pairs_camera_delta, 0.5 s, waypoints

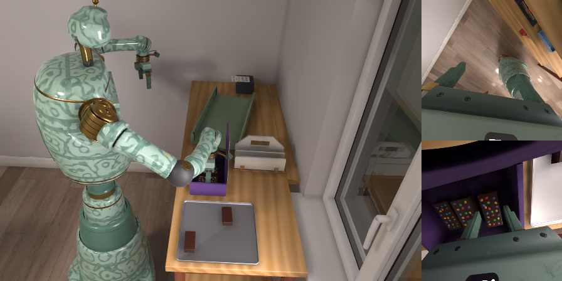R -11 158 1591, -4 80 59, -3 59 -81, 50. L -352 -315 1939, -4 80 59, 48 54 -70, 110. Base. Camera 1129, 4 -80 -59

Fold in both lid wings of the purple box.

R: position x=+3 y=-61 z=-44 rotation rx=+0.2 ry=-0.5 rz=-0.4 | L: position x=+0 y=-1 z=-1 | base forward=+0 left=+0 turn_left=+0.0
